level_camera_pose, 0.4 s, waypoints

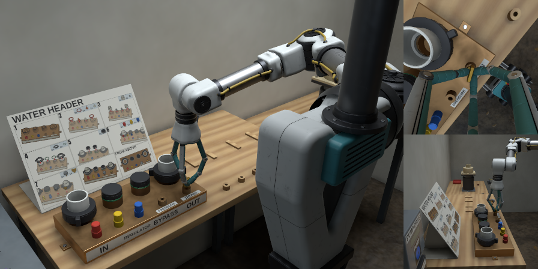R -36 701 1026, 0 100 0, 70 0 -72, 6, tips 0 -9 199, 9 6 198, -2 8 199. Base. Camera 787, 1 47 88, 100 -1 0
R491675506500600500570500428006t500500500i500500500m500500500 B500500500

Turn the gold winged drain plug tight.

R491675507501600501474501404000t500512495i495494498m505483495
